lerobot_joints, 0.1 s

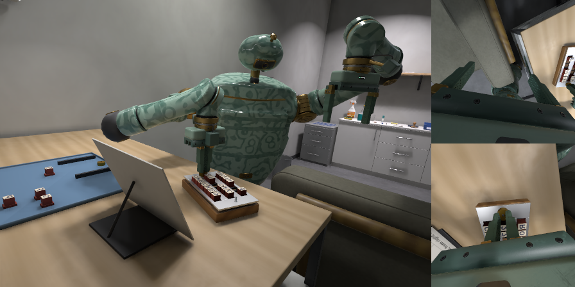R joints 86 53 -54 133 -147 147 171, 420 -225 58, 0 0 -100, -43 90 0, 12. L joints 143 32 -97 93 164 -124 106, 513 142 231, 0 0 -100, 0 -100 0, 110. Torso joints 162. Base. Camera 1079 -331 301, -95 20 -24, 19 98 6
{"right_j1.pos": 85.6, "right_j2.pos": 52.9, "right_j3.pos": -53.9, "right_j4.pos": 132.5, "right_j5.pos": -146.8, "right_j6.pos": 146.8, "right_j7.pos": 171.0, "right_grip.pos": 11, "left_j1.pos": 142.9, "left_j2.pos": 31.6, "left_j3.pos": -97.4, "left_j4.pos": 93.5, "left_j5.pos": 163.8, "left_j6.pos": -123.7, "left_j7.pos": 105.6, "left_grip.pos": 100, "t1.pos": 162.3, "forward.pos": 0.0, "left.pos": 0.0, "turn_left.pos": 0.0}

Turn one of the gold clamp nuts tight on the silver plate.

{"right_j1.pos": 89.0, "right_j2.pos": 53.8, "right_j3.pos": -56.6, "right_j4.pos": 132.2, "right_j5.pos": -142.6, "right_j6.pos": 143.5, "right_j7.pos": 157.0, "right_grip.pos": 11, "left_j1.pos": 142.9, "left_j2.pos": 31.6, "left_j3.pos": -97.4, "left_j4.pos": 93.4, "left_j5.pos": 163.8, "left_j6.pos": -123.7, "left_j7.pos": 105.6, "left_grip.pos": 100, "t1.pos": 162.5, "forward.pos": 0.0, "left.pos": -0.1, "turn_left.pos": 0.0}
